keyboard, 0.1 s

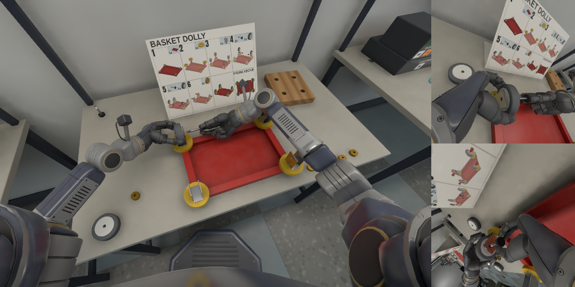R -46 515 397, -95 1 -32, -7 97 25, 18, tips 15 29 124, 24 63 125, 6 62 125, -10 43 56, -22 41 51. L -135 513 369, 88 43 20, 33 -26 -91, 68, tips 15 -3 124, 24 -87 125, 6 -86 126, -10 -42 56, -22 -42 51. Base. Head 0 57. Camera 600, 0 84 54, 100 0 0

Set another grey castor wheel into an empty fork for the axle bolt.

R> a1 x15 L> x14
